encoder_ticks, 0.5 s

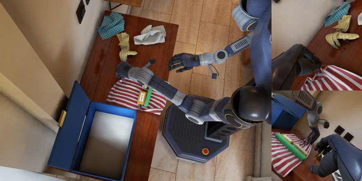R joints -31 -49 -9 121 72 21 -74, 310 -75 99, 61 19 -77, 73 23 64, 44, tips 15 18 124, 21 76 125, 4 76 125, -13 77 122, -28 79 109. L joints -30 25 14 78 5 -57 -14, 570 -15 57, 15 -8 -99, -86 47 -17, 0, tips 13 -49 124, 22 -56 127, 2 -47 126, -13 -47 121, -27 -49 110. Torso joints 620. Base. Camera 402 538 1233, 7 -37 -93, -97 -23 2
1692,1488,1950,3422,2872,2290,1210,44,15,18,124,21,76,125,4,76,125,-13,77,122,-28,79,109,1702,2329,2203,2938,2102,1404,1888,0,13,-49,124,22,-56,127,2,-47,126,-13,-47,121,-27,-49,110,620,0,0,2048

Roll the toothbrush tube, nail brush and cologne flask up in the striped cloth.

1691,1488,1950,3422,2872,2290,1211,44,15,17,124,21,76,125,4,76,125,-13,77,122,-27,79,109,1662,2382,2208,2827,1968,1478,2051,1,19,-78,108,19,-31,117,5,-38,121,-13,-46,121,-27,-50,110,620,0,0,2048
